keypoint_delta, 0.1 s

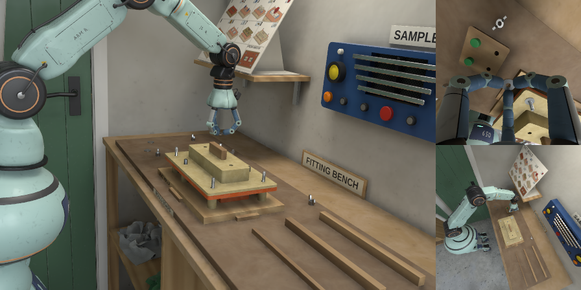R 27 359 1317, 0 100 0, 44 0 -90, 18, tips 0 -17 132, 15 8 132, -14 8 132. Base. Camera 475, 2 29 96, 100 -6 0

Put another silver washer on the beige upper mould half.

R520496444506500485493500512t500502499i496498498m505498497 B500500500
